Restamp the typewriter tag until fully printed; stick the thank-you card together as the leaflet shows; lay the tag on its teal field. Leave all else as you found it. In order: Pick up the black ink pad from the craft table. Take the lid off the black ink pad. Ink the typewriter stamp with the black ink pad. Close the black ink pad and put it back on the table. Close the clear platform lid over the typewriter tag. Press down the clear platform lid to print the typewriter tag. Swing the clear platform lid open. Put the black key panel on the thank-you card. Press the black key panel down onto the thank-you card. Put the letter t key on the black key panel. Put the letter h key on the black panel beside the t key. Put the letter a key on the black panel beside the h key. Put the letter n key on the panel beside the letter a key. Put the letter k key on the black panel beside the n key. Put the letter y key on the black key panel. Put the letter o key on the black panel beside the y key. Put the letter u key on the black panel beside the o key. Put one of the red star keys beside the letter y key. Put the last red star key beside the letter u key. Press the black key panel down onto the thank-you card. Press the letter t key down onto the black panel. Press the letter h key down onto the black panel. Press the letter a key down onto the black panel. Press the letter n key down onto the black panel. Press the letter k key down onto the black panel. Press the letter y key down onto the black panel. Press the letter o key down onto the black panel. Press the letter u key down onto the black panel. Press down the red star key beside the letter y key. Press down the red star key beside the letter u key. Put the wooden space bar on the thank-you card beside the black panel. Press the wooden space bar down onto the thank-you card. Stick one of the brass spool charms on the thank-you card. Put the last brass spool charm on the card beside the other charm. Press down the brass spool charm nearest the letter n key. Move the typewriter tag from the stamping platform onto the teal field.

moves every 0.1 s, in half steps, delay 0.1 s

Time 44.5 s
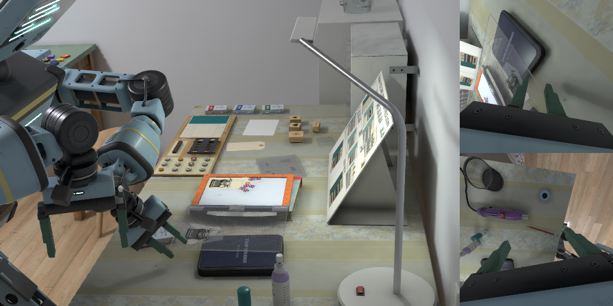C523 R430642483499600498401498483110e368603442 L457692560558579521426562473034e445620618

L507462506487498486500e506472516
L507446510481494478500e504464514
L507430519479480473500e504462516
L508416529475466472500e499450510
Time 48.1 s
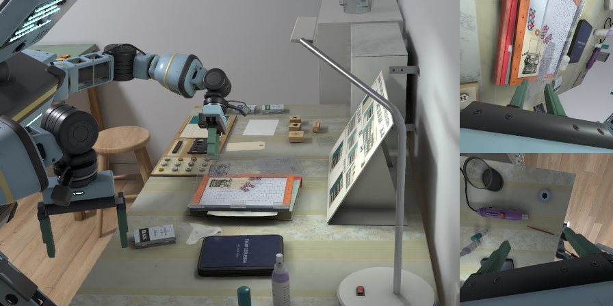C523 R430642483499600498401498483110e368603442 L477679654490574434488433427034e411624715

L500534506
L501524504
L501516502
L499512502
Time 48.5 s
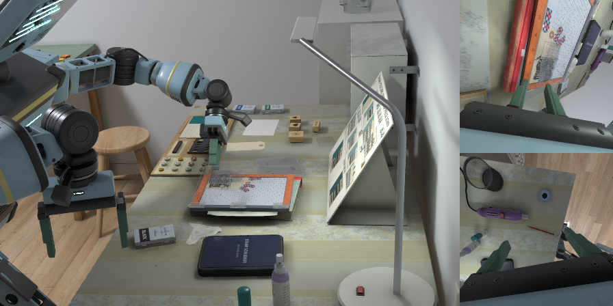C523 R430642483499600498401498483110e368603442 L478687655489574434488433427034e412627714

L500508500
L500506500
L500504500
L500504500
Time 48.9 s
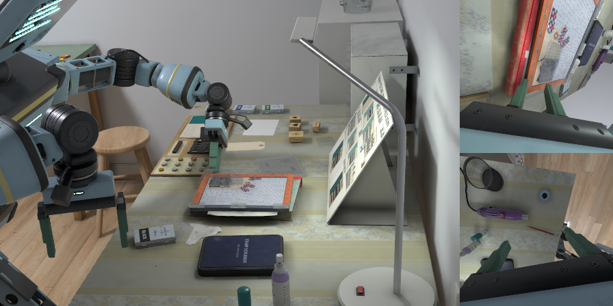C523 R430642483499600498401498483110e368603442 L478690656490574434488433427034e412627714

L500504500
L500504500
L499504502
L502502509
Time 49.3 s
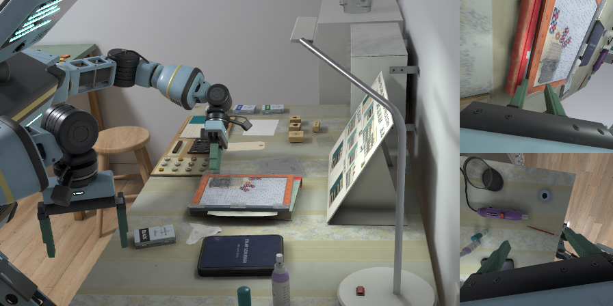C523 R430642483499600498401498483110e368603442 L478691656490574434488433427034e412628714

L503498518
L502480513
L501464504
L500472500
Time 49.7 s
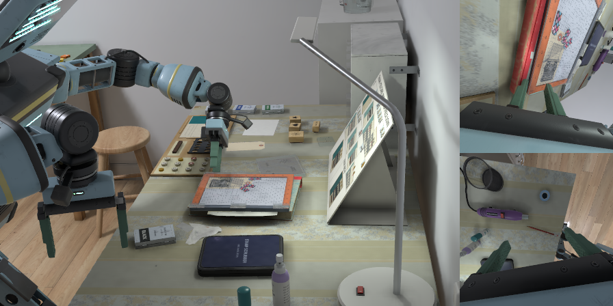C523 R430642483499600498401498483110e368603442 L478689658490574434488433427034e412627714

hold
L500500500
hold
L501500496502500501466
L506502481513500498500
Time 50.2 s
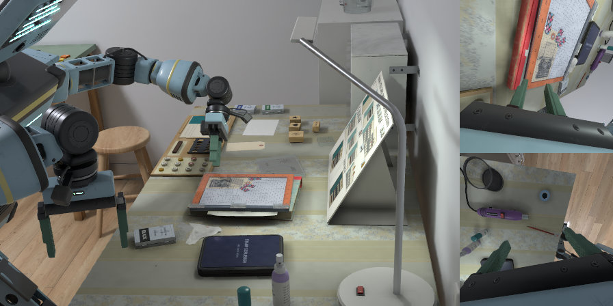C523 R430642483499600498401498483110e368603442 L478685658490574434488433427034e411626715

L511502464524500495500e518484489
L515500450531500494500
L518500447535500494500
L517506449539500495500
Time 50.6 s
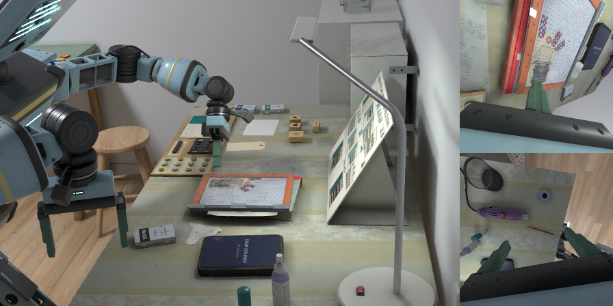C523 R430642483499600498401498483110e368603442 L480686651492584446487446417000e415624712

L515510454537500494500
L508518465531500494500
L502526478524500495500
L499524489513500498500
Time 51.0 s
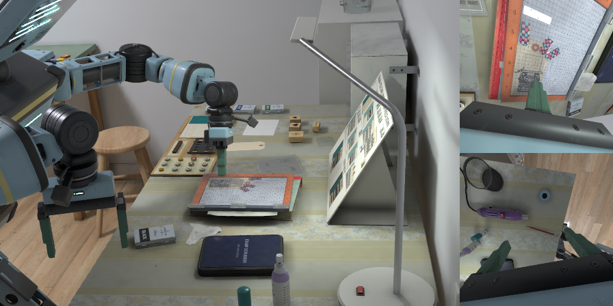C523 R430643483499600498401498483110e368603442 L483688641495595470485470406000e425622704

L499522498
L499520502e503502497
L499518502e500500500
L499518502
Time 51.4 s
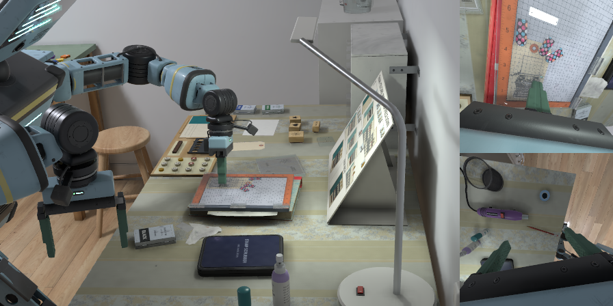C523 R429642483499600498401499483110e368603442 L483692640496597476485476404000e427623702

hold
hold
L499524502
L499532502
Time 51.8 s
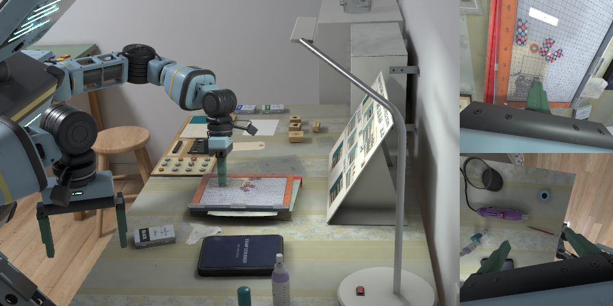C523 R429642483499600498401499483110e368603442 L483692640497597476485476404000e427622702

L499538502
L499544502
L499546502
hold
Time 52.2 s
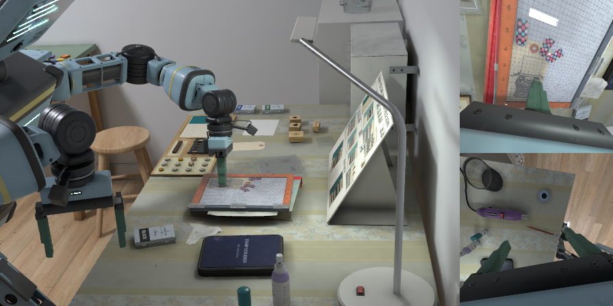C523 R429642483499600499401499483110e368603442 L483692640497597475485475404000e427623702

hold
hold
hold
L499530502
L499516502
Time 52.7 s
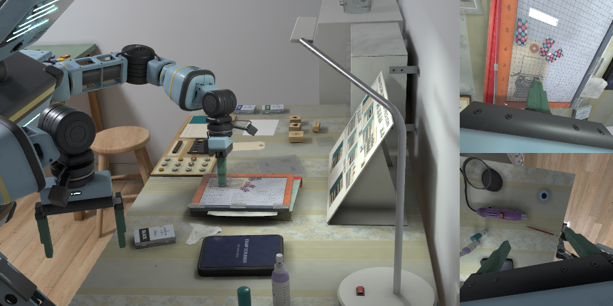C523 R429642483499600499401499483110e368603442 L483692640497597475485475404000e427623702

L499506502
L500498500
L500492500
L500486500
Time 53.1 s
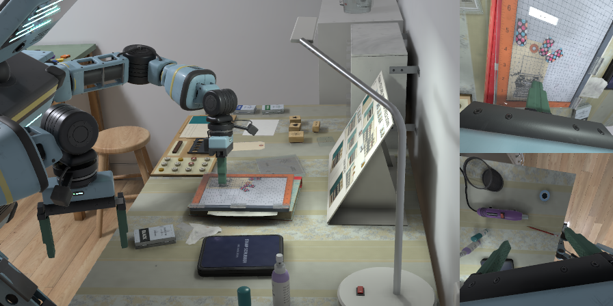C523 R430642483499600498401498483110e368604442 L483692640496597476485476404000e427623702

L502482501
L500484500
L500490500
hold
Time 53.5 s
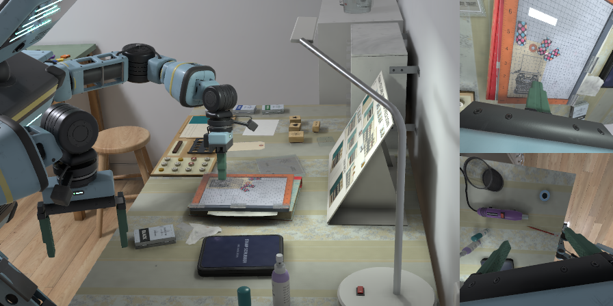C523 R430642483499600498401499483110e368603442 L483689640496597476485476404000e427622702

hold
hold
L489496522485500502534
L477490543469500506500
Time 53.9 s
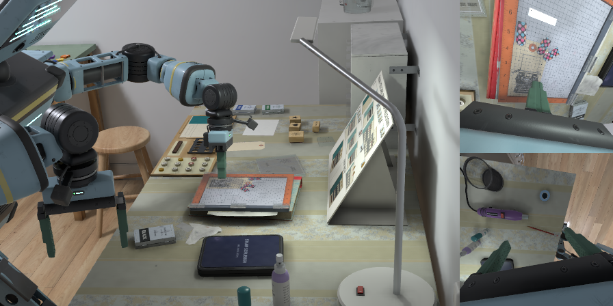C523 R430642483499600498401498483110e368603442 L483688640496597474485474405000e426621702

L473488557460500507500
L477490558456500508500
L489496557456500508500
L499506552458500507500
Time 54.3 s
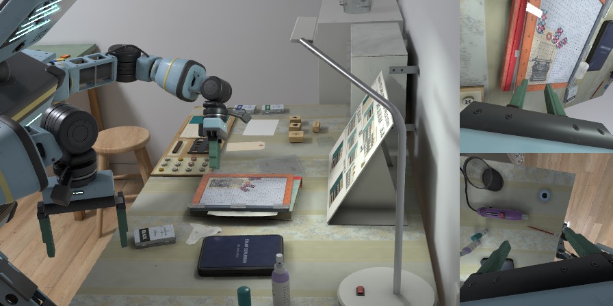C523 R430642483499600498401499483110e368603442 L478686652492584447487446417034e414624713

L501524532472500504500e498512501
L500536508
L500524492
L498510487
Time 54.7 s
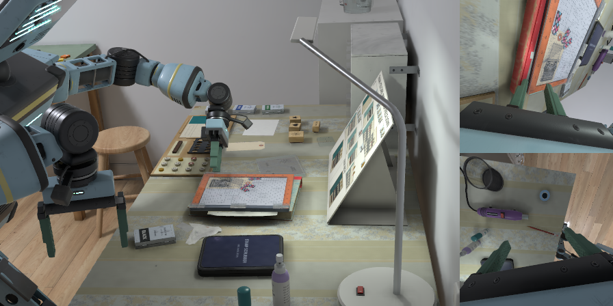C523 R430642483499600498401498483110e368603442 L478691658490574434489433427034e412627714

L498502487
L498500491
L499496496
L499490498
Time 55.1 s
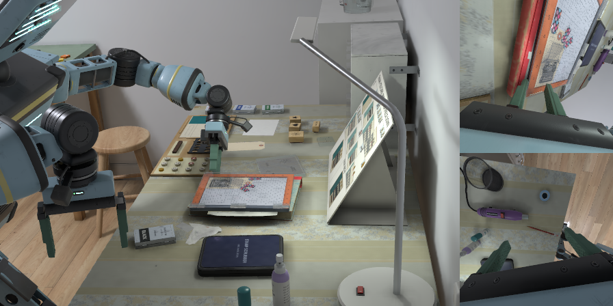C523 R430642483499600498401498483110e368603442 L478691656490574434488433427034e412627714

L499480498
L499470496
L500454494
L499438489
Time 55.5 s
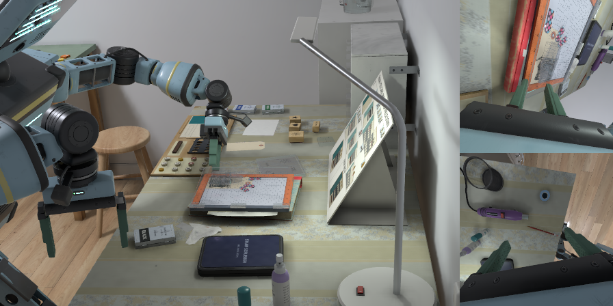C523 R430642483499600498401498483110e368603442 L478686655490574434489433426034e412626714

L497426480
L496418472
L494416463500500500500
L493418454505498497500e507470498
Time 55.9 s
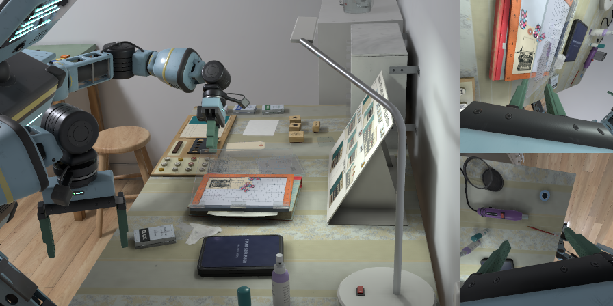C523 R430642483499600498401498483110e368603442 L477670651490574434488433426034e410622715

L489426447515494492500e505468497
L485436444525488484500
L485450446529486479500
L485462452525486480500
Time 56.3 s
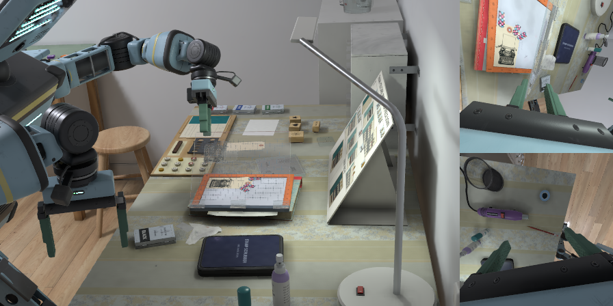C523 R430642483499600498401498483110e368603442 L474654639500584445488446417034e411616715

L489476466515492486500
L495488482507496492500
L498496493503498497500
hold
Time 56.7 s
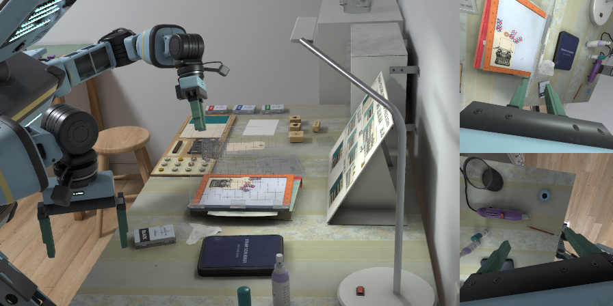C523 R430642483499600498401498483110e368603442 L472650633511588454489456411034e413613714

hold
hold
L494488477509496490500
L489478453518494480500
L482474434525494470500
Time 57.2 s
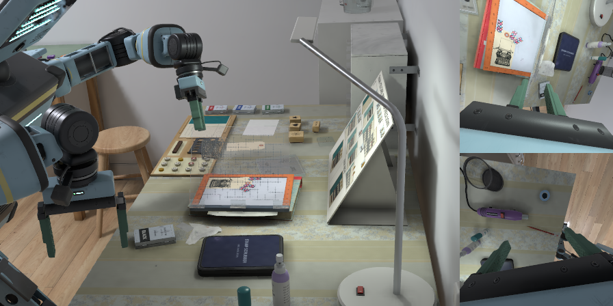C523 R430642484499600498401498483110e368603442 L472649631514589457489459410034e414612713

L480476427532494463500e553454447
L480484425537498465500
L483490424539502472500
L485498425542506479500
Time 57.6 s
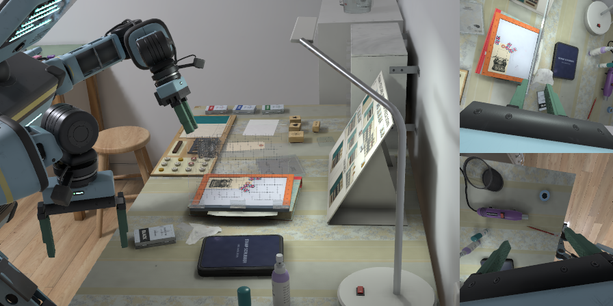C523 R430642483499600498401498483110e368603442 L468644616538590480484484402034e426603701

L487504423542508483500
L488510421542508485500e554456357
L488520419544510486500e542464350
L489532416544514486500e530480342
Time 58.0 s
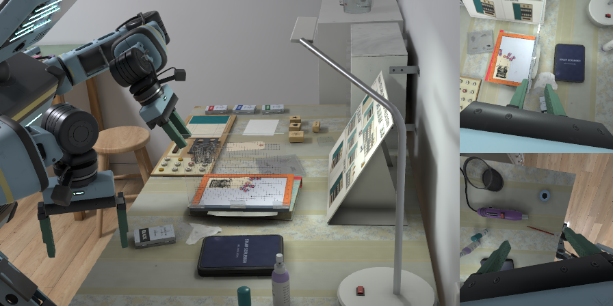C523 R430642483499600498401498483110e368603442 L464645599550587506480518404034e441593673

L488542413542516485500e512480339
L491550416544522479500e495482340
L494560421542530477500e487504352
L495572430535540487500e490528393
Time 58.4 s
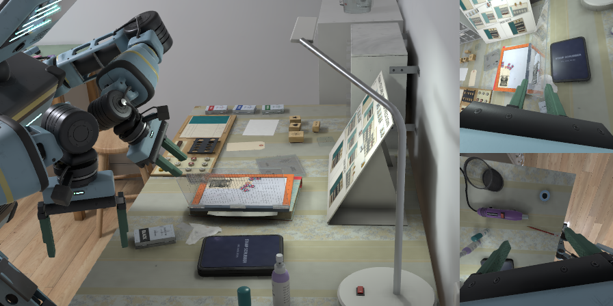C523 R430642483499600498401498483110e368603442 L462654580562574526473552419034e444589637

L496582436529546500500e493542423
L498586449525546514500e499544454
L498584458523542521500e506550479
L496578470522536525500
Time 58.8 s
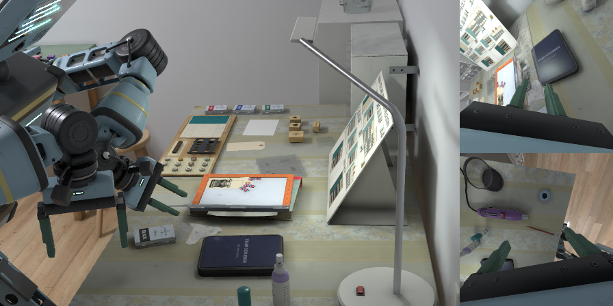C523 R430642483499600498401498483110e368603442 L461671565572566521453569445034e442596619

L497568480519528526500
L499554489516516523500
L499542496513506518500
L500528500509502513500
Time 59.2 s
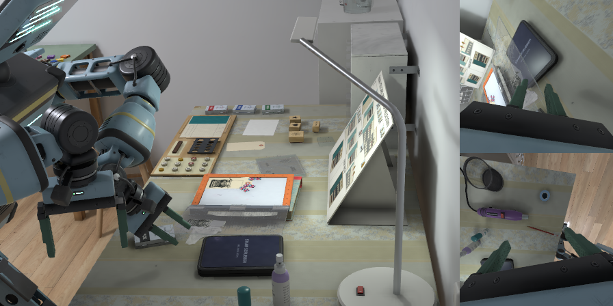C523 R430642483499600498401499483110e368604442 L460685560564575518432565467034e443606616

L501518502506500508500
L501512502503500505500
L501508502503500505500
L499506502
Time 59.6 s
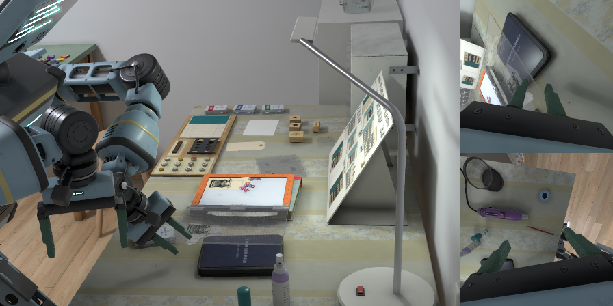C523 R430642483499600498401498483110e368604442 L460690560559578521427562471035e443609614

L496506501
L485502496
L471492492
L476460491
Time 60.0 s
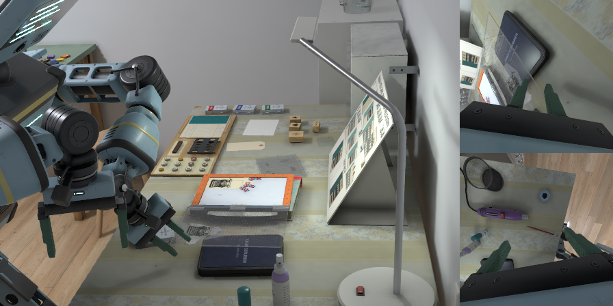C523 R430643483499600498401498483110e368604442 L459691559558579522427562472034e443610613

L487426494e496452505
L496402499e492432512
L498400499500500500500e488426513
L500436500e490450507
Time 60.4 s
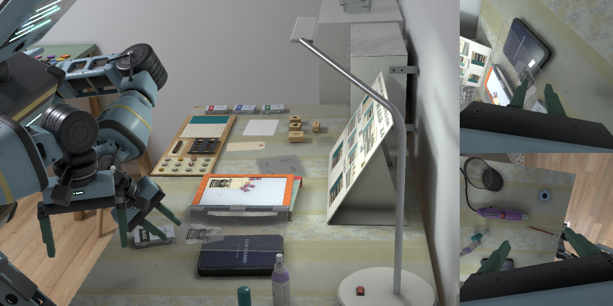C523 R430642483499600498401498483110e368604442 L455677558557579522426561472034e442601614

L500478500
hold
hold
hold
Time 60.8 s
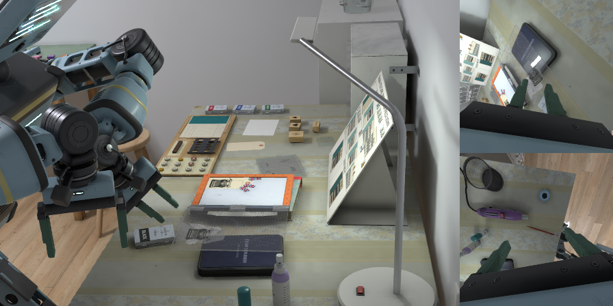C523 R430643483499600498401498483110e368603442 L455669558557579522426561472034e440594615

B499502500
B499506500
B498511500
L501500502 B497515500
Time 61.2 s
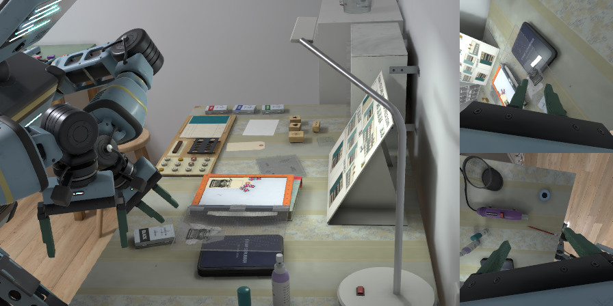C523 R429643484499600499401498483110e368603444 L455669559557579522426561472034e440594616

B496519500
B495523500
B495526500
B494529499
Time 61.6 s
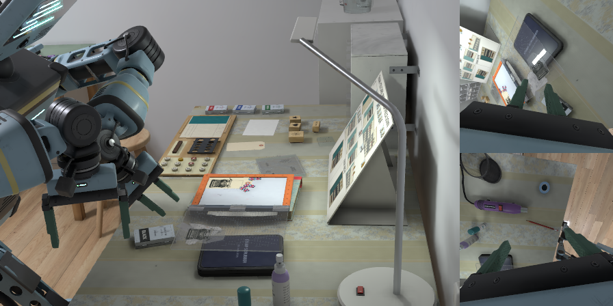C523 R429643492499600499401498483110e368603452 L455669567557579522426561472034e440594625

B493532499
B493534500
B493535500
B493537500
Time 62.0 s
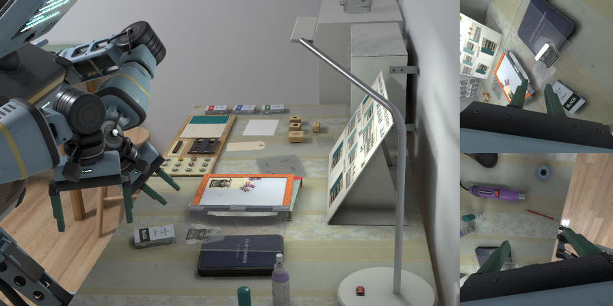C523 R429642507499600498401498484110e367603466 L454669581557579522426561472034e440594639

B492537500
B492537500
B492537499
B493536499
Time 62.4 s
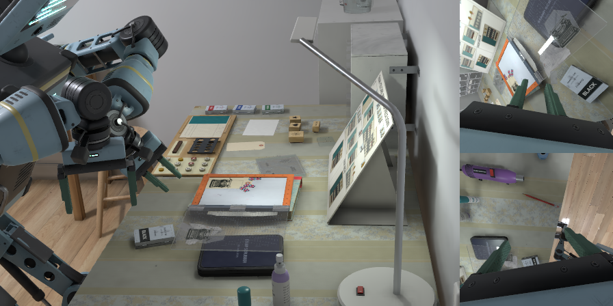C523 R429642523499600498401498484110e367603482 L454669598557579522426561472034e439594655

B493535500
B493533500
B494530500
B494527500
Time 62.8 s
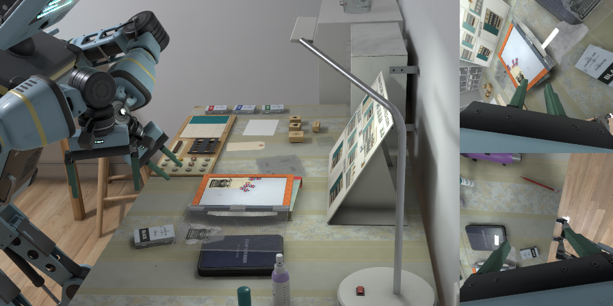C523 R428642539499600498401498484110e366603498 L454669614557579522426561472034e439594671

B495523500
B496520500
B497516500
B497512500
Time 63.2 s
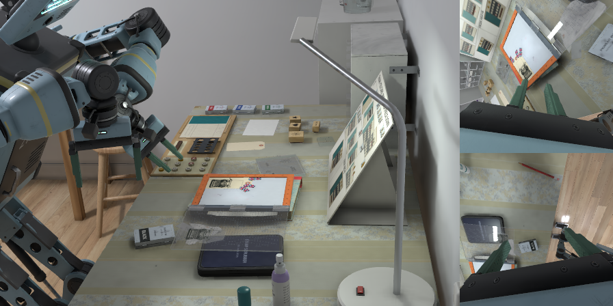C523 R428642550499600498401498484110e366603509 L453669625557579522426561472034e439594682

B498508500
hold
hold
hold
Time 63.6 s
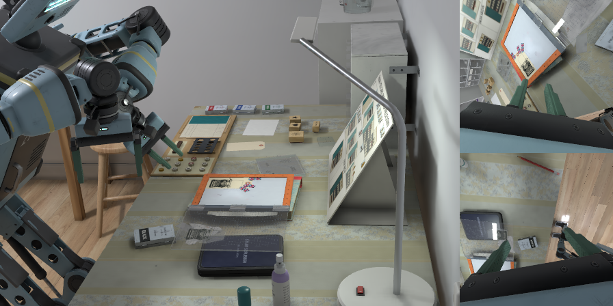C523 R428642554499600498401498484110e366603513 L453669628557579522426561472034e439594686

L503502524500504506540
L507502554499508512540
L513502585497514518540
L515504604498518522540e521488633
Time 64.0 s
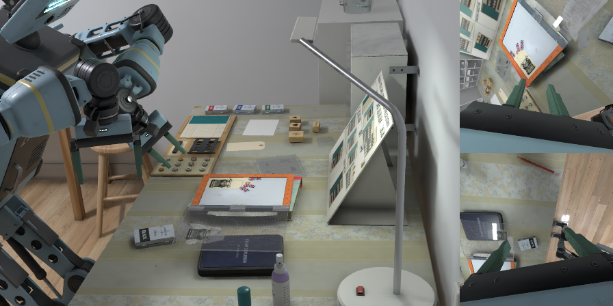C523 R428643553499600499401498484110e366603513 L454669634555581520423558474049e441594692

L517504613499520525532e510490645
L514504615498520527500e498502649
L514504617498518527500e485508652
L514504615498518527500e471510642
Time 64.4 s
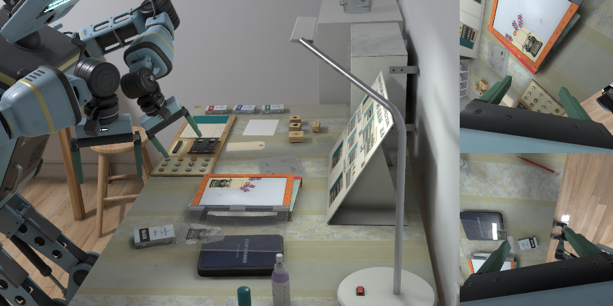C523 R428643553499600499401498484110e366603513 L458670658542590511411543486096e443592724

L516506615498518527500
L517508613499518525500
L514514615499518525500
L515520613497518524500e442528598
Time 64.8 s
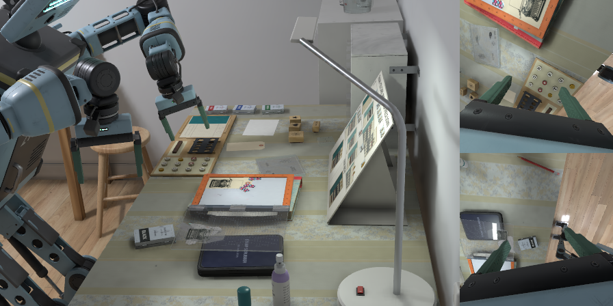C523 R428642553499600499401499484110e366603513 L462671683525597505403525498096e435596754

L515530613498518522500e445532580
L515538606498518520500e452534563
L515558598499514518500
L512572587500512515500
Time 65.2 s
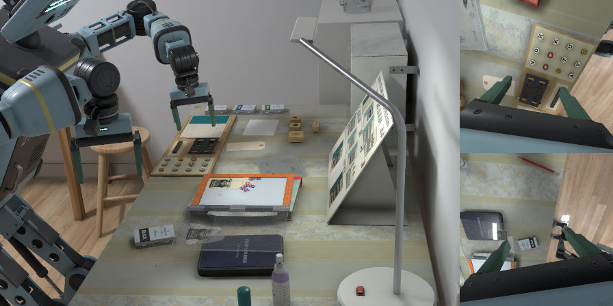C523 R428642553499600498401499484110e366603513 L465677708508600501401508511096e423604773

L509562563502508509500
L505540539501504504500
L503520520499502502500
hold
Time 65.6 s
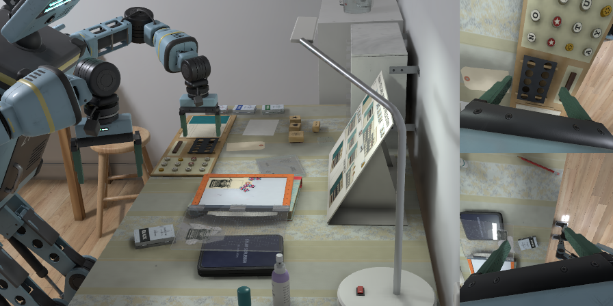C523 R428642553499600498401498484110e366603513 L467690723500600500402500518096e419610778

hold
hold
hold
L501514502
L503530505
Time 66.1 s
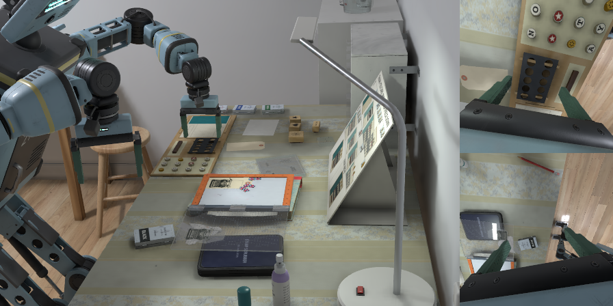C523 R428642553499600498401498484110e366603513 L467691723500600500402500518096e418611779

L503538505
L503536503e508504494
L501524502
L500512500
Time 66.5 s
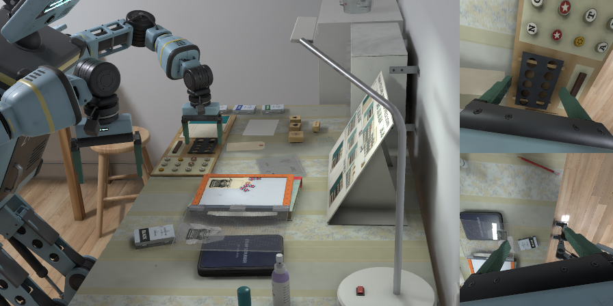C523 R428642553499600498401498484110e366603513 L468698724500600500402500518096e420613778

hold
hold
hold
L500500500500500500476
hold
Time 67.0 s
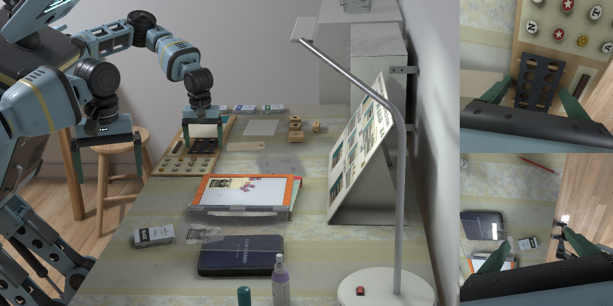C523 R428642553499600498401498484110e366603513 L468699724500600500402500518096e420613777

hold
hold
hold
hold
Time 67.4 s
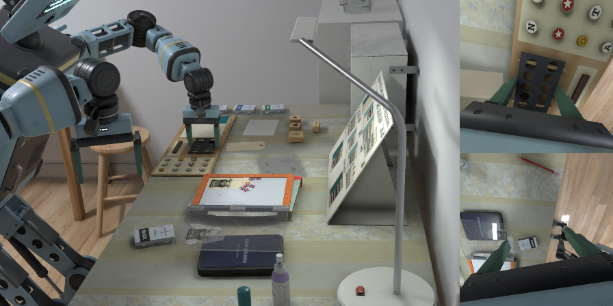C523 R428642553499600498401498484110e366603513 L468699724500600500402500518075e420613777

L500500500500500500496
hold
L499492504
L500480508
L499476531
L500482565
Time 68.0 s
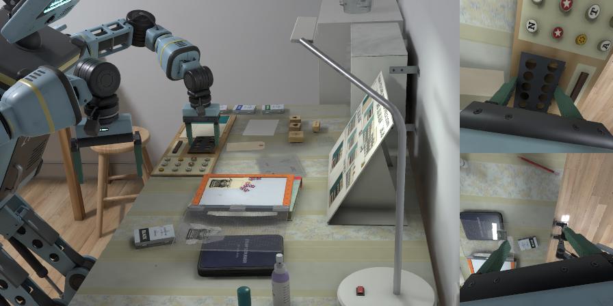C523 R428642553499600498401498484110e366603513 L468697725500600500402500518075e419613778

L501492590
L501498598
L501502598
L499504596
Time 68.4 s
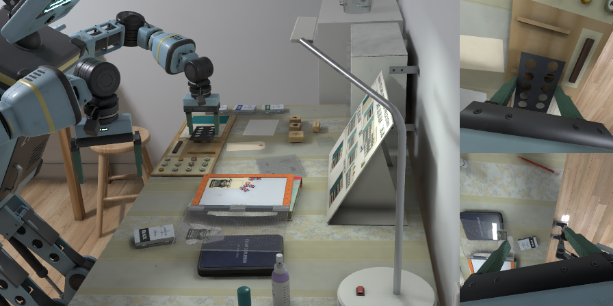C523 R428642554499600498401498484110e366603513 L468695743500600500402500518075e408614786

L498508585
L499510560
L501510532
L501504511
